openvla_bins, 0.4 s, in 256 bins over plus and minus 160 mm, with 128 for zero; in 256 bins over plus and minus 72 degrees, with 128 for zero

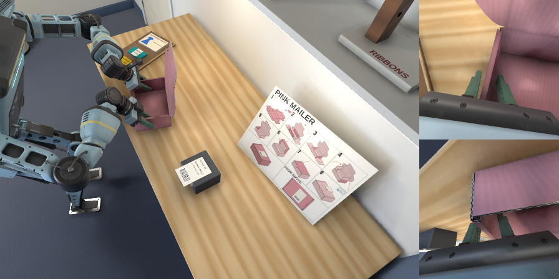R -255 -76 1101, 57 38 73, -18 -80 57, 32. L -298 -262 1229, 49 18 85, 24 91 -33, 32. Base. Camera 1694, 0 -54 -84

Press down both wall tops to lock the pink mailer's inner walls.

102 106 93 117 127 134 1 103 115 81 126 123 130 1 128 128 128
